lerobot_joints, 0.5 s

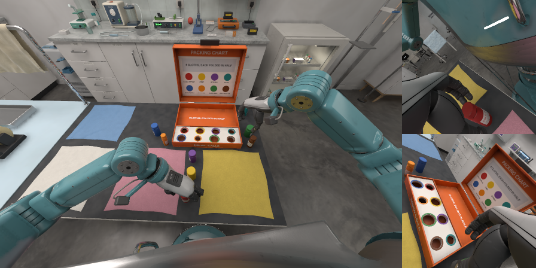R joints 44 52 -29 128 52 -86 30, 470 -230 152, 0 0 -100, 94 34 0, 53, tips 15 13 124, 21 81 126, 4 81 125. L joints 45 32 -60 130 70 -80 -29, 274 30 59, 0 0 -100, 33 94 0, 56, tips 15 -11 124, 21 -82 125, 4 -82 125. Torso joints 276. Base. Head -8 52. Camera 155 -10 524, 61 -9 -79, -14 -99 0
{"right_j1.pos": 43.7, "right_j2.pos": 51.7, "right_j3.pos": -29.0, "right_j4.pos": 128.0, "right_j5.pos": 51.6, "right_j6.pos": -85.9, "right_j7.pos": 30.2, "right_grip.pos": 56, "right_thumb_x.pos": 15.1, "right_thumb_y.pos": 12.8, "right_thumb_z.pos": 124.5, "right_index_x.pos": 21.1, "right_index_y.pos": 81.3, "right_index_z.pos": 125.6, "right_middle_x.pos": 4.1, "right_middle_y.pos": 81.0, "right_middle_z.pos": 125.3, "left_j1.pos": 44.9, "left_j2.pos": 31.8, "left_j3.pos": -60.4, "left_j4.pos": 129.8, "left_j5.pos": 69.8, "left_j6.pos": -79.8, "left_j7.pos": -29.3, "left_grip.pos": 58, "left_thumb_x.pos": 15.1, "left_thumb_y.pos": -11.3, "left_thumb_z.pos": 124.3, "left_index_x.pos": 21.0, "left_index_y.pos": -82.2, "left_index_z.pos": 125.5, "left_middle_x.pos": 4.2, "left_middle_y.pos": -82.3, "left_middle_z.pos": 125.1, "t1.pos": 275.9, "forward.pos": 0.0, "left.pos": 0.0, "turn_left.pos": 0.0, "pan.pos": -7.9, "tilt.pos": 52.0}

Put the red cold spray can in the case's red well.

{"right_j1.pos": 43.7, "right_j2.pos": 51.7, "right_j3.pos": -29.0, "right_j4.pos": 128.0, "right_j5.pos": 51.6, "right_j6.pos": -85.9, "right_j7.pos": 30.2, "right_grip.pos": 56, "right_thumb_x.pos": 15.2, "right_thumb_y.pos": 12.4, "right_thumb_z.pos": 124.5, "right_index_x.pos": 21.1, "right_index_y.pos": 81.6, "right_index_z.pos": 125.6, "right_middle_x.pos": 4.1, "right_middle_y.pos": 81.2, "right_middle_z.pos": 125.4, "left_j1.pos": 44.9, "left_j2.pos": 31.8, "left_j3.pos": -60.4, "left_j4.pos": 129.9, "left_j5.pos": 69.7, "left_j6.pos": -79.8, "left_j7.pos": -29.2, "left_grip.pos": 45, "left_thumb_x.pos": 15.2, "left_thumb_y.pos": -18.2, "left_thumb_z.pos": 124.3, "left_index_x.pos": 21.0, "left_index_y.pos": -74.8, "left_index_z.pos": 125.5, "left_middle_x.pos": 4.3, "left_middle_y.pos": -75.0, "left_middle_z.pos": 125.2, "t1.pos": 275.9, "forward.pos": 0.0, "left.pos": 0.2, "turn_left.pos": 0.0, "pan.pos": -8.0, "tilt.pos": 52.0}
